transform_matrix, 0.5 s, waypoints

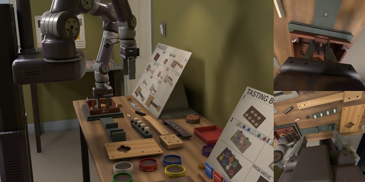R 349 38 256, 0 0 -100, 0 -100 0, 94. L 269 279 29, 0 0 -100, -100 0 0, 34. Base. Camera -4 -1408 549, 25 94 -24, 96 -27 -3
right matrix: 1.000 0.000 -0.001 0.349 0.000 -1.000 -0.002 0.038 -0.001 0.002 -1.000 0.256; gripper: 0.094
left matrix: -0.002 -1.000 -0.003 0.269 -1.000 0.002 -0.001 0.279 0.001 0.003 -1.000 0.029; gripper: 0.034
base: 0.000 0.000 0.000

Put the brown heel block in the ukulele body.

right matrix: 1.000 0.000 0.000 0.348 0.000 -1.000 -0.001 0.038 0.000 0.001 -1.000 0.256
left matrix: -0.002 -1.000 -0.002 0.269 -1.000 0.002 -0.001 0.280 0.001 0.002 -1.000 0.028; gripper: 0.049
